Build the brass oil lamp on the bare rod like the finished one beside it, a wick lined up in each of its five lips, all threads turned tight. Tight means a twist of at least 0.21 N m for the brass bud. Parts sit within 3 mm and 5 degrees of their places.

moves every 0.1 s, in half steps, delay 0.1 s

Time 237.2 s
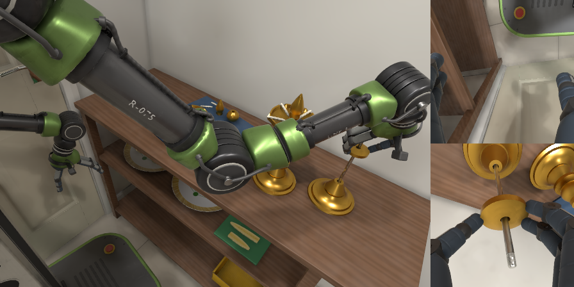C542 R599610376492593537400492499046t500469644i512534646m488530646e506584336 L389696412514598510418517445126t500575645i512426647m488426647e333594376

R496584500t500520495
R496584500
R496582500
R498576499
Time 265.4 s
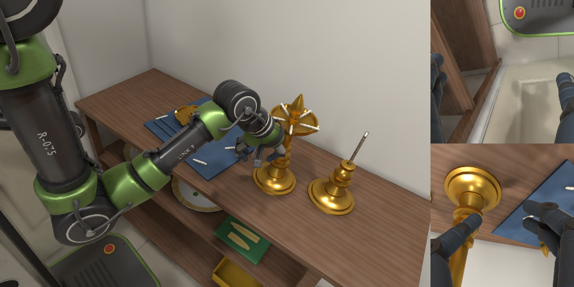C542 R533624381508594533401502517047t500467645i512532646m488532647e447606321 L389696412514598510418517445126t500575645i512426647m488426647e334594376

R379518600474490506500
R384516607471486507500
R384516612471484507500
R384516612471484507500
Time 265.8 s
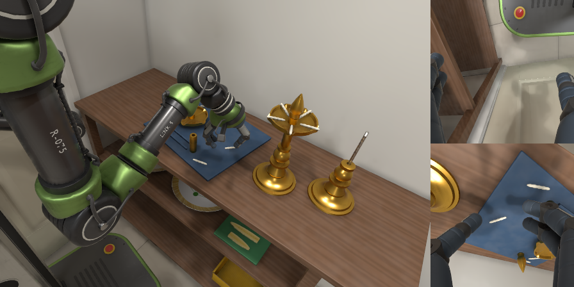C542 R513627397504598519401502511047t500467645i512532646m488532647e448606321 L389696412514598510418517445126t500575645i512426647m488426647e334594376

R387518607471486507500
R405522589475490504500
R427526567482492504500
R456520538
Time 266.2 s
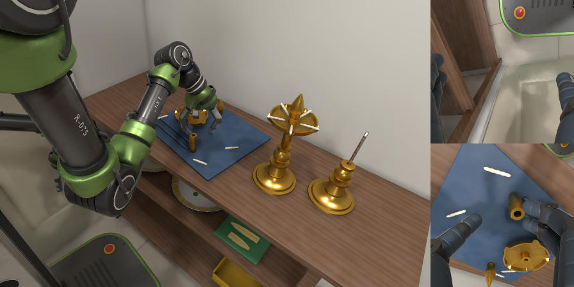C542 R495631413501600503400501504047t500467645i512532646m488532647e452605333 L389696412514598509418517445126t500575645i512426647m488426647e334594376

R480512516496498503500
hold
hold
hold
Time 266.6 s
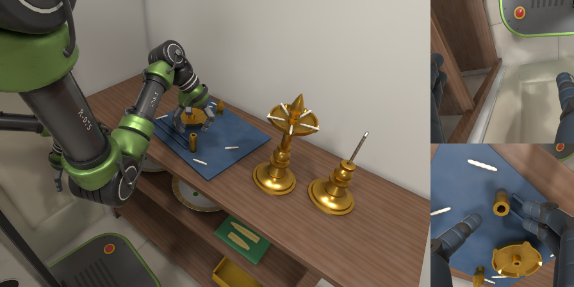C542 R491633417500600500400500503047t500467645i512532646m488532647e453604338 L389696412515598509418517445126t500575645i512426647m488426647e334594376

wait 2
R501498498
R503500499
hold
R501500498
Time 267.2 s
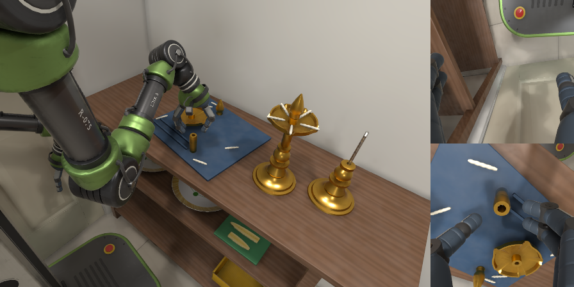C542 R491633417500600500400500502047t500467645i512532646m488532647e453604338 L389696412515598509418517445126t500575645i512426647m488426647e334594376

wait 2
R500510496t500505500i500495500m500494500
R500522496
R500534496t500505500
R502538496t500503499m500497499
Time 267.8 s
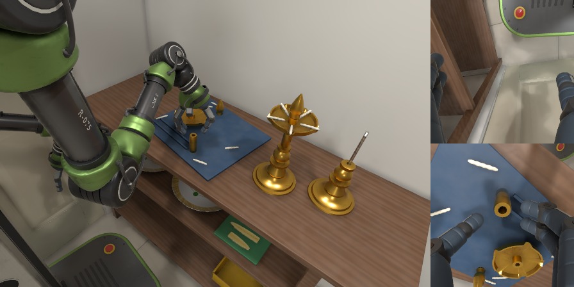C542 R491634416500600500400500503041t500470645i512529646m488528647e452604337 L389696412515598509418517445126t500575645i512426647m488426647e334594376

R502538496t500509498i500494499m500493498
R499536497t500501500i500499500m500500499
R499532497m500502501
R499524497t500496501m500503501
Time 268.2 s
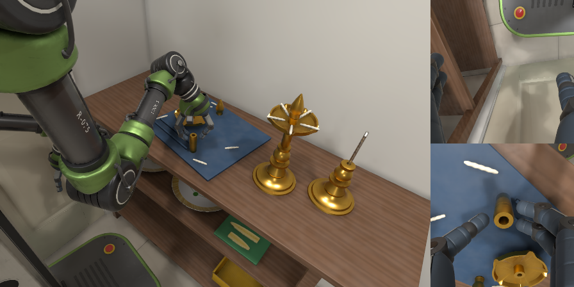C542 R492641416500600500400500503030t500477644i512524646m488523646e452604336 L389696412515598509418517445126t500575645i512426647m488426647e334594376

hold
hold
hold
R498500499
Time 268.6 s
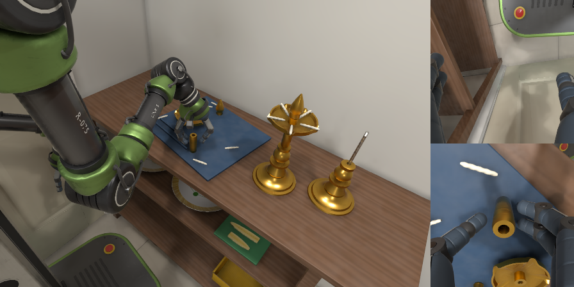C542 R492644416500600500400500503035t500473645i512526646m488526647e452605335 L389696412515598509418517445126t500575645i512426647m488426647e334594376

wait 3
R501498498500498500500t500503500i500497500m500496500
Rt500504500i500496500m500495500
Rt500504500i500496500m500495500
Rt500504500i500496500m500495500
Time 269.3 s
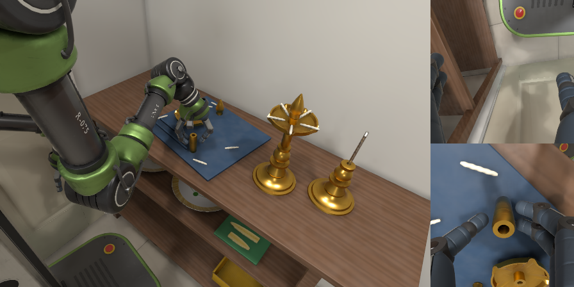C542 R492644416500600500400500502030t500476645i512523646m488522647e452605335 L389696412515598509418517445126t500575645i512426647m488426647e334594376

Rt500504500i500496500m500495500
Rt500504500i500496500m500495500
Rt500504500i500496500m500495500
Rt500504500i500496500m500499500
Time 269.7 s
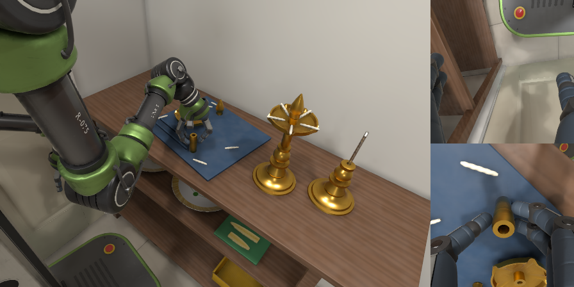C542 R492644416500600500400500502021t500480645i512519646m488517647e452605335 L389696412515598509418517445126t500575645i512426647m488426647e334594376

R498500499500498500500t500499500i500496500
Ri500496500m500501499
Rt500505498i500497499m500495498
R501496498t500517493i500490496m500487495
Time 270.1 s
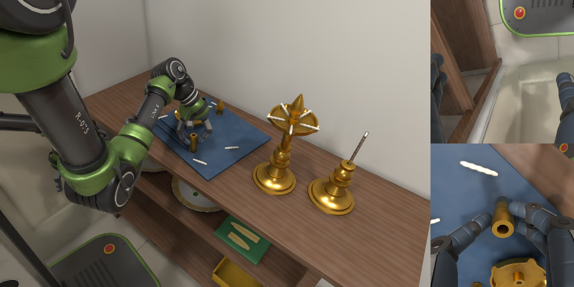C542 R491644416500600500400500501019t500480645i512515646m488517646e452605335 L389696412515598509418517445126t500575645i512426647m488426647e334594376

R501482498t500519492i500489495m500486495
R506460494t500519492i500488495m500484494
R521434475498502499500t500520491i500485494m500481493
R541412450t500522489i500483492m500479491
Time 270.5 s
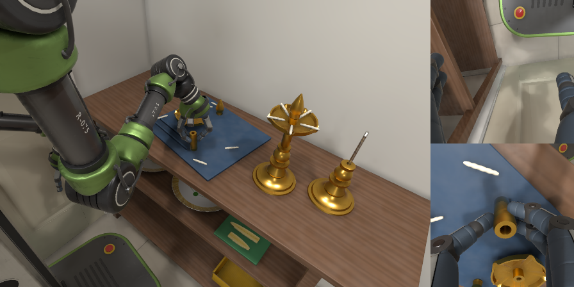C542 R492641416500600500400500501014t500484644i512514646m488516646e452605335 L389696412515598509418517445126t500575645i512426647m488426647e334594376

R564402425496504498500t500524487i500481491m500476489
R577398410496504495500t500526487i500480491m500475489
R583400399494504494500
R585400396494504494500t500525488
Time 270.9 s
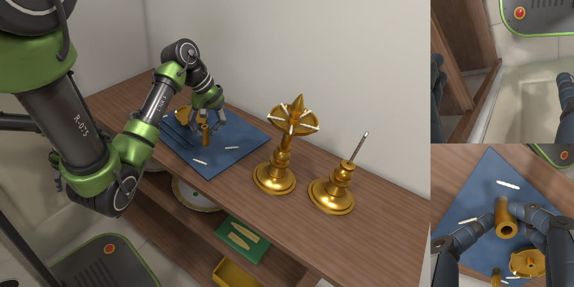C542 R503625404501600498400501503013t500485643i512514645m488516646e453605334 L389696412515598509418517445126t500575645i512426647m488426647e334594376

R586400397493504496500
R590400399493504496500
R597404403493504496500
R605410405493502496500
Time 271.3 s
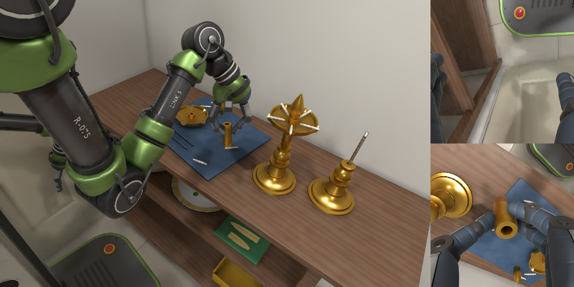C542 R517609387503600495400503505013t500485643i512514645m488516646e457604334 L389696412515598509418517445126t500575645i512426647m488426647e334594376

R615418410492500498500t500524488m500474488
R624424420
R635430433493498501500
R643434446495496502500
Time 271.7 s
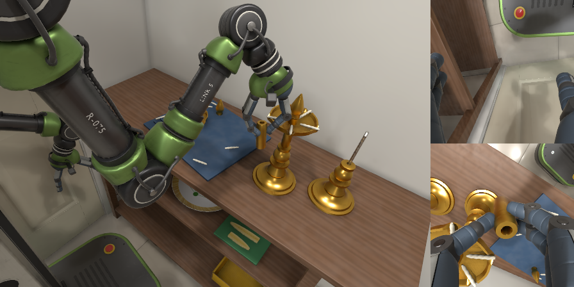C542 R537595373504600492400504505013t500485643i512514645m488516646e468602339 L389696412515598509418517445126t500575645i512426647m488426647e334594376

R650440464497496501500
R654444482502496501500
R655448501506496501500
R655452517508496502500
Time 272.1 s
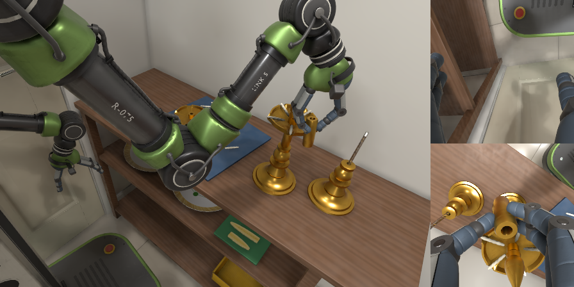C542 R562586368502600491400502503013t500485643i512514645m488516646e488594344 L389696412514598509418517445126t500575645i512426647m488426647e334594376

R655456530511498501500
R650462539513500501500
R627474538513500501500
R598488533512500500500
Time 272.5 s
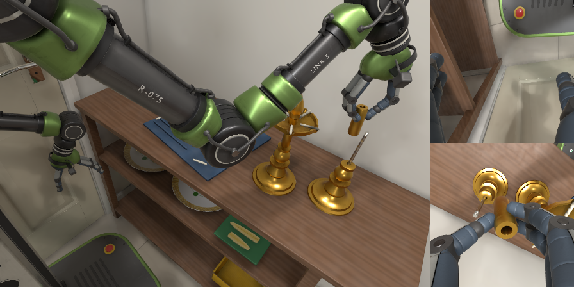C542 R588579372500600496400500502013t500485643i512514645m488516646e507580348 L389696412514598509418517445126t500575645i512426647m488426647e333594376

R558496523m500474487
hold
hold
hold
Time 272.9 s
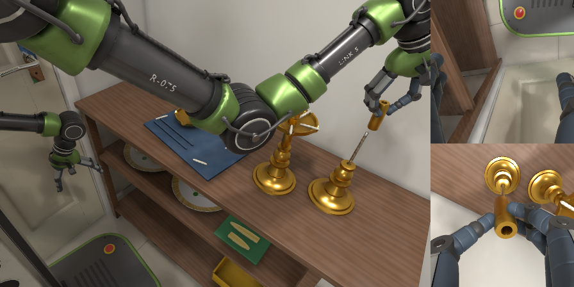C542 R599579376500600500400500502013t500485644i512514645m488516646e515572349 L389696412514598510418517445126t500575645i512426647m488426647e333593376

hold
hold
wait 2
R495496502
hold
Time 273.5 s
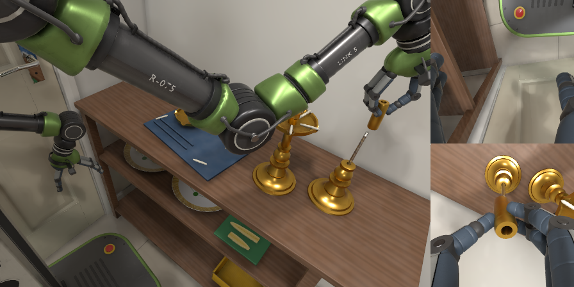C542 R599579376500600500400500502013t500485644i512514645m488516646e515572349 L389696412514599509418517445126t500575645i512426647m488426647e333594376

Rt500523489m500473486
hold
hold
R498500499503500506500
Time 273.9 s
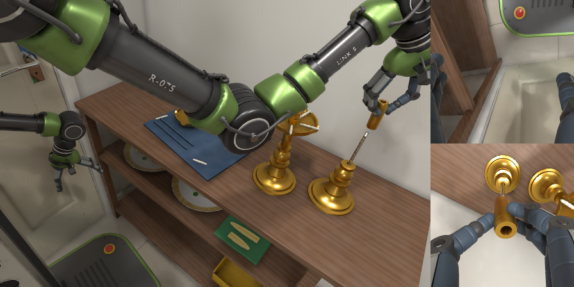C542 R598579377500600500400500502013t500485644i512513645m488516646e515572349 L389696412514598509418517445126t500575645i512426647m488426647e333594376

R499506497505500512500
R501512498505500512500
R499518497504500509500
R498520499
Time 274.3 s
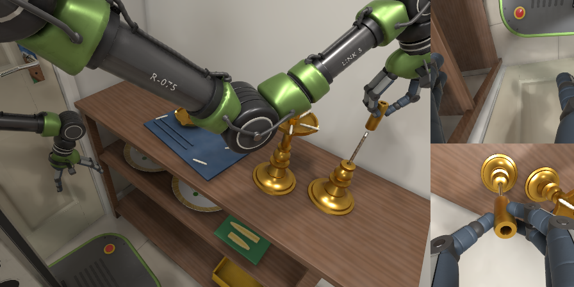C542 R599580376495600502400495502013t500484644i512513645m488516646e516571349 L389696412514598509418517445126t500575645i512426647m488426647e333594376

R496520498
R496524500
R496532500
R497548501
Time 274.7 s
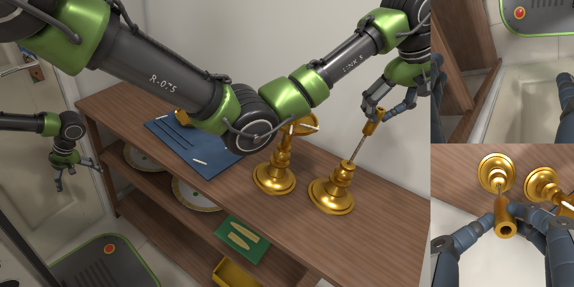C542 R599584376493600503400493502013t500484644i512513645m488516646e516572348 L389696412514598510418517445126t500575645i512426647m488426647e333594376

R498564499
R498576499
R498582499
R497580501
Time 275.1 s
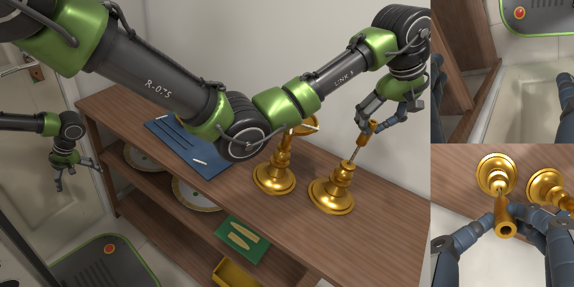C542 R599594376493600503400493502013t500484644i512513645m488516646e513575347 L389696412514598509418517445126t500575645i512426647m488426647e333594376

R496574500
R496558500
R496540498
R498522499
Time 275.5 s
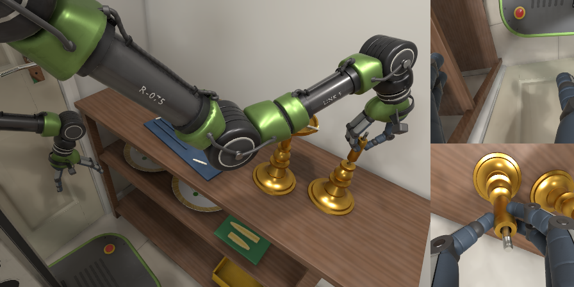C542 R599607377493600503400493502013t500484644i512513645m488516646e509579345 L389696412514598509418517445126t500575645i512426647m488426647e333594376

hold
hold
hold
R496496500t500518493i500486494m500479490
Rt500506498i500495498m500492497
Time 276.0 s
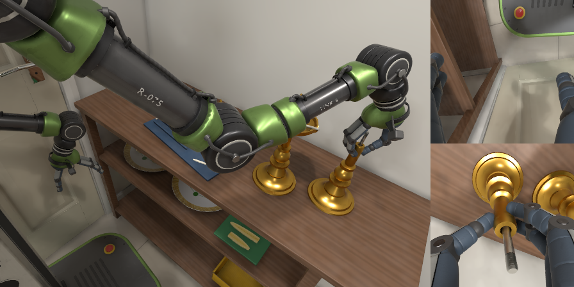C542 R599611376493600503400493502013t500484644i512513645m488516646e508580345 L389696412514598509418517445126t500575645i512426647m488426647e333594376

Rt500499500i500501500m500501500
Rt500498499i500502500m500502500
R498498499500498500500t500498499i500503500m500503500
R498496504t500497500i500504500m500504500
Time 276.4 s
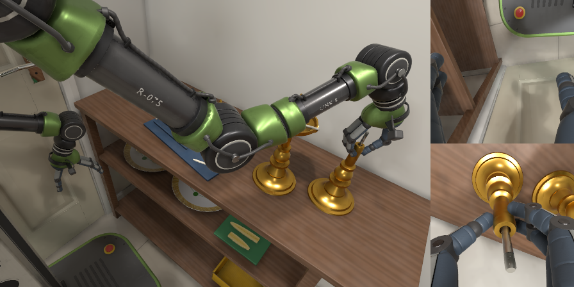C542 R599611376493600503400493502017t500482644i512515646m488518646e508580345 L389696412514598509418517445126t500575645i512426647m488426647e333594376

R494482519t500493501i500509500m500507500
R489468544497500501500
R480462587495502502500i500506501m500504500
R470468625494504503500t500498501
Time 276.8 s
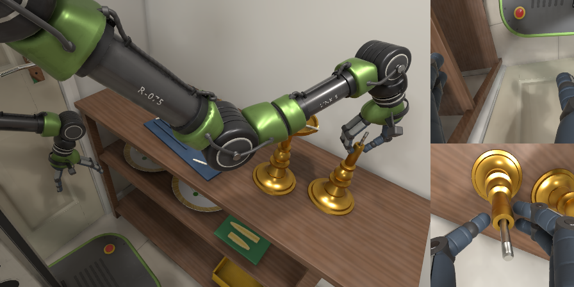C542 R598609379493600503400493501030t500476645i512522646m488524646e509579346 L389696412514598510418517445126t500575645i512426647m488426647e333594376

R457482650494504503500
R442494655495504502500
R419508643495504502500
R397518626496506500500
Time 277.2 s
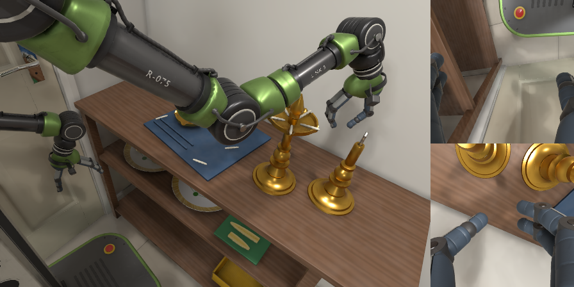C542 R592605401491600499400491503034t500474646i512525647m488525647e509573359 L389696412514599509418517445126t500575645i512426647m488426647e333594376

R374530600
R360538581499504497500
R352542567
R349544563501500498500
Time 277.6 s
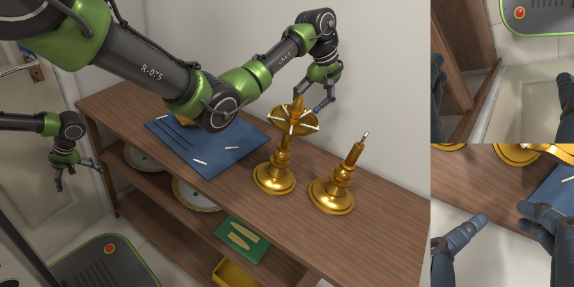C542 R573609420492600497401492506034t500474646i512525647m488525647e499577367 L389696412514598509418517445126t500575645i512426647m488426647e333593376

R350544566501498498500
R352544569502498496500
R353544572502498496500
R353544572502498496500
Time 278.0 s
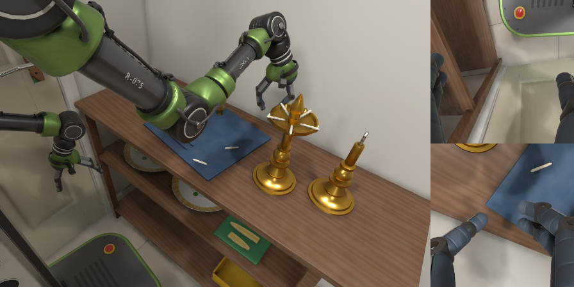C542 R548617431494600498400494506034t500474646i512525647m488525647e484585368 L389696412514598509418517445126t500575645i512426647m488426647e333594376

R352544569502496496500
R352546567502496496500
R351544564
R352546562502498496500
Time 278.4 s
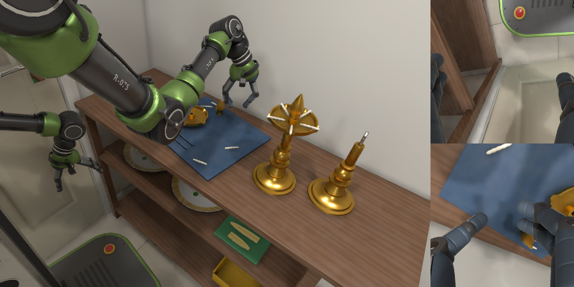C542 R524624443497600499400497504034t500474646i512525647m488525647e471589369 L389696412514598509418517445126t500575645i512426647m488426647e333594376

R352546562502498496500
R356546562502498496500
R380548553502498496500
R409544541
